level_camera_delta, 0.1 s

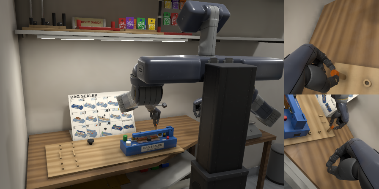R 364 476 1380, 0 100 0, -89 0 46, 0, tips 11 46 124, 19 54 124, 6 44 68, -10 41 60, -22 40 54. L 112 586 1497, 0 100 0, -45 0 -89, 3, tips 15 -34 124, 16 -61 125, 6 -44 71, -10 -40 62, -21 -39 56. Base. Camera 657, 1 25 97, 100 -3 0

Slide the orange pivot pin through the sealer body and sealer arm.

R500500500500500500501t503502499i500498499m500500499r500500500l500500500 L501481500500501500498t502483494i502516494m500500498r500500497l500500498 B500500500
